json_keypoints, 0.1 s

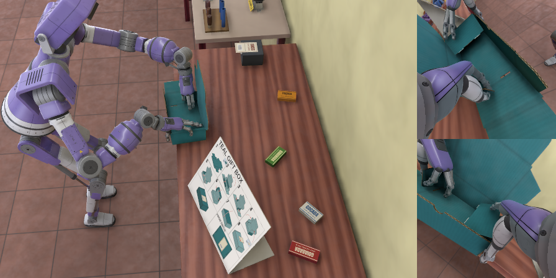R 528 -141 837, 17 8 -98, 97 18 18, 96, tips 0 -6 122, 23 127 112, 4 153 102, -13 98 122. L 569 104 810, 1 25 -97, -9 96 25, 27, tips 12 -44 123, 22 -55 124, 3 -116 121, -13 -107 121. Base. Camera 593 -1410 2399, 3 62 -79, 100 -8 -2
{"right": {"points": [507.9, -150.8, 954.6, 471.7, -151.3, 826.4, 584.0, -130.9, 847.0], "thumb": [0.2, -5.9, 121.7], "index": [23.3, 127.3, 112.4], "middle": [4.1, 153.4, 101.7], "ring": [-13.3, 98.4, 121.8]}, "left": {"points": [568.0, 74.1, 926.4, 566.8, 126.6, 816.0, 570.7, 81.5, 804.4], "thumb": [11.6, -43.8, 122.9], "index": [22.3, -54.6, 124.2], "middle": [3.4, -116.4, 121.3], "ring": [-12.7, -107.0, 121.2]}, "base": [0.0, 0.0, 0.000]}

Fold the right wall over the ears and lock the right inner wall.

{"right": {"points": [508.9, -149.8, 953.2, 471.9, -150.4, 825.2, 584.3, -129.7, 845.1], "thumb": [-5.9, -12.9, 118.1], "index": [23.0, 123.3, 115.3], "middle": [4.1, 154.2, 100.9], "ring": [-12.3, 103.4, 118.8]}, "left": {"points": [567.6, 73.7, 914.3, 565.2, 124.3, 804.3, 567.7, 93.8, 794.9], "thumb": [12.0, -59.8, 115.7], "index": [20.9, -46.0, 120.8], "middle": [4.9, -105.7, 125.9], "ring": [-12.6, -107.2, 121.1]}}
